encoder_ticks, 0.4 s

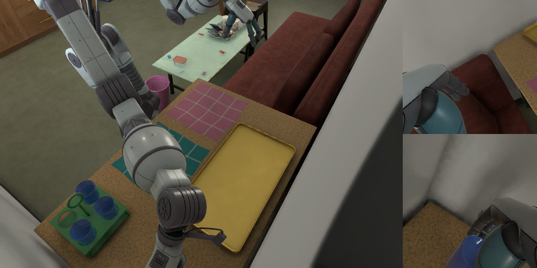R joints 59 15 30 54 -43 -81 64, 753 -710 71, 1 0 -100, -12 -99 0, 74, tips 21 10 153, 30 104 154, 6 105 154. L joints 22 28 -7 134 20 -97 24, 550 241 197, 0 0 -100, -100 0 0, 119, tips 21 14 152, 30 -130 154, 6 -130 154. Torso joints 525. Base. Camera 898 -771 811, -31 56 -77, 89 46 -2
2722,2219,2393,2666,1554,1125,2774,74,21,10,153,30,104,154,6,105,154,2302,2369,1963,3567,2273,949,2325,119,21,14,152,30,-130,154,6,-130,154,525,0,0,2048

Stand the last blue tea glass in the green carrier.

2722,2219,2393,2666,1554,1125,2774,62,22,16,153,30,97,154,6,97,154,2302,2369,1963,3567,2273,949,2325,119,21,14,152,30,-130,154,6,-130,154,525,0,0,2048
